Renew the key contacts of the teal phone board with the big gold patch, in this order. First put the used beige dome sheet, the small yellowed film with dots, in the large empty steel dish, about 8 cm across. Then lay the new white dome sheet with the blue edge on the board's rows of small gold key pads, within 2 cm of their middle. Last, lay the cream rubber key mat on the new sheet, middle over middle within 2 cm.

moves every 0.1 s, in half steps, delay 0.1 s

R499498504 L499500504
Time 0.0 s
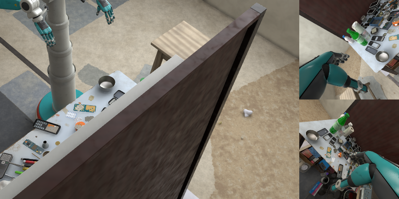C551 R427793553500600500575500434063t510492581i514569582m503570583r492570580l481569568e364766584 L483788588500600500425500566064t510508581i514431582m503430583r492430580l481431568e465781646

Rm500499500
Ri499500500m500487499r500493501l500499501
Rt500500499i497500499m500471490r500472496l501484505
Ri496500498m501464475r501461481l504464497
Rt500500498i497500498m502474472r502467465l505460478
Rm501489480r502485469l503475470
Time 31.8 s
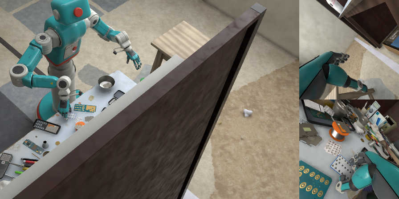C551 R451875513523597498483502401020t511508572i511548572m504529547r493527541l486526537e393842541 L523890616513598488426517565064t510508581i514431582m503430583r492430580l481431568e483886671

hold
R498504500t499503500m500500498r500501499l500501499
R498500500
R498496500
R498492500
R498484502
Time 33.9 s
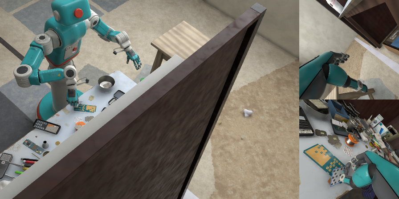C551 R459869525523597499496500400000t511522572i512533573m504529549r493526544l486526540e399840539 L523890615513598489426517565064t510508581i514431582m503430583r492430580l481431568e483886672

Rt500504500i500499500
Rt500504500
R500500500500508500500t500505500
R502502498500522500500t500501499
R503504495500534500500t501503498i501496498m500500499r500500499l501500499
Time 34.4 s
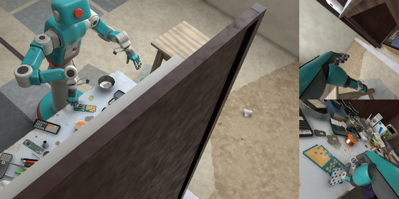C551 R460869524523597499492500400000t511527573i512534573m504529549r493526544l486526540e399840539 L523890615513598489426517565064t510508581i514431582m503430583r492430580l481431568e483886672

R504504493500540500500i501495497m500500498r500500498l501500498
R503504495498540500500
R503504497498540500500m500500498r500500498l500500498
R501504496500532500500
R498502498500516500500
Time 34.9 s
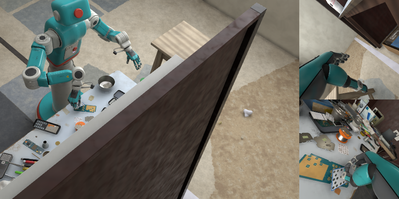C551 R461870523521597491461500408000t511526572i513532573m504529546r493526542l486526538e408840538 L523890615513598489426517565064t510508581i514431582m503430583r492430580l481431568e483886672

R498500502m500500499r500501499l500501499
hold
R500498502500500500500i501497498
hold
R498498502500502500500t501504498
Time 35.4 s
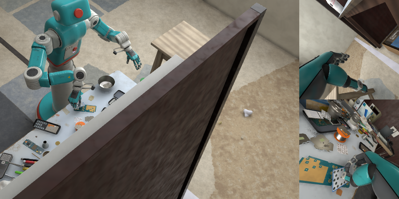C551 R461870522520597490455500411000t511526572i513532573m504529545r493527540l486527536e409841538 L523890615513598489426517565064t510508581i514431582m503430583r492430580l481431568e483886672

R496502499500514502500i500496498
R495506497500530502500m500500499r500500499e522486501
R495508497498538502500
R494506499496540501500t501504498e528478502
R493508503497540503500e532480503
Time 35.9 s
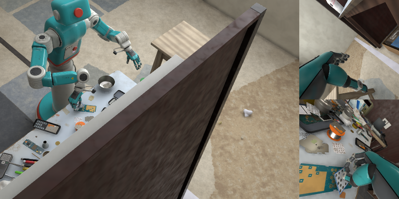C551 R460872521517597485437499423000t511526572i514532573m504529544r493527539l486527536e413839538 L523890615513599489426517565064t510508581i514431582m503430583r492430580l481431568e483886672

R493506503497538503500e530478505
R499504504498526502500t501502499i499499498m500500501r500500501
R503502507498512502500t500496500i498504500m500500503r500500503l500500501
R505504507t500493500i498510500m500500504e516494502
R505502507t500493500i499510500m500500504r500499503e514490503
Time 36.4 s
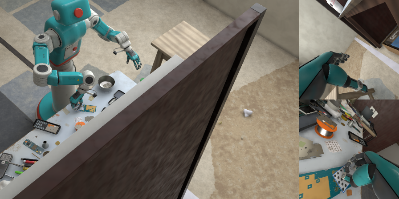C551 R460873522510597479421495439000t511525572i513535573m504529546r493527541l486527537e419835539 L523890615513599489426517565064t510508581i514431582m503430583r492430580l481431568e483886672

R505500507i498507500l500500501e512494501
R503500505r500500501l500499502e511496505
R501500504e509492504
Re508496502
hold
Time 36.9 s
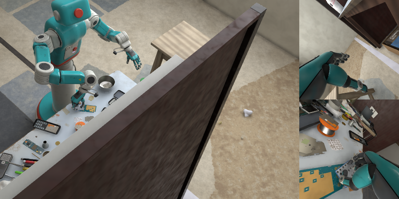C551 R461874523510597479421495439007t511519572i511543573m504529549r493527543l485526539e421833539 L523890615513599489426517565064t510508581i514431582m503430583r492430580l481431568e483886672

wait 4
R496500499
hold
hold
hold
R500484502500498500500t499489500i499511500
